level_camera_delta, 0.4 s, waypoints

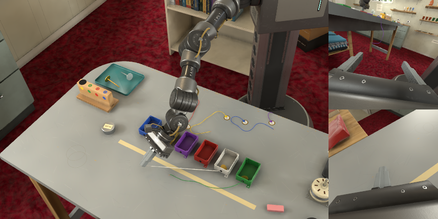R -174 1160 805, -64 63 -44, -56 0 83, 0. L 675 1318 1088, -99 13 7, 7 3 100, 110. Camera 2062, -6 73 68, 100 8 0

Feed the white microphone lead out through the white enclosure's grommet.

R499500500500500500500 L500500500
